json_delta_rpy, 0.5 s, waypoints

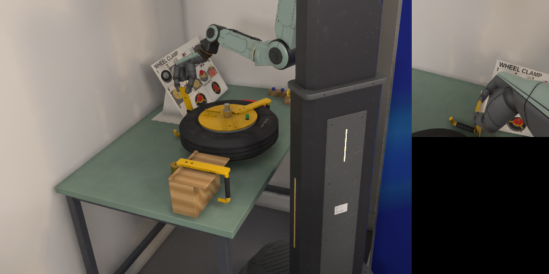R 518 288 935, -17 27 -95, 85 53 -1, 13, tips 20 34 148, 21 78 149, 8 54 76, -14 52 68. Base. Camera -1186 719 1647, 84 -25 -47, -33 -94 -8

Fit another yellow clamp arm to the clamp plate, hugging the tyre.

{"arm": {"position": {"x": -19.2, "y": 31.2, "z": 8.4}, "rotation": {"roll": -8.8, "pitch": -5.4, "yaw": 0.9}, "grip": 0.00, "thumb": {"thumb_x": 5.6, "thumb_y": 36.8, "thumb_z": -15.0}, "index": {"index_x": 5.7, "index_y": -35.6, "index_z": -15.3}, "middle": {"middle_x": 0.0, "middle_y": -0.3, "middle_z": 0.6}, "ring": {"ring_x": 0.0, "ring_y": 0.1, "ring_z": 0.0}}, "base": {"forward": 0.2, "left": 0.0, "turn_left": 0.0}}
